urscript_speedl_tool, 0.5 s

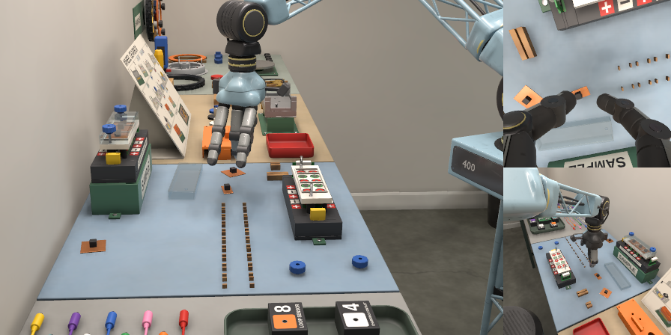R -18 446 1319, 0 100 -1, -25 -1 -97, 25, tips 0 -26 176, 30 124 157, 0 22 178, -30 125 157. Camera 558, 0 35 94, 100 0 0

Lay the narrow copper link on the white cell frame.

speedl(in_tool([-0.065, -0.030, 0.108, 0.00, 0.01, -0.80]), a=5)
rq_move(230)
set_thumb([0.000, 0.006, 0.000])
set_index([0.000, -0.001, 0.001])
set_middle([0.000, -0.006, -0.001])
set_ring([0.000, -0.002, 0.002])
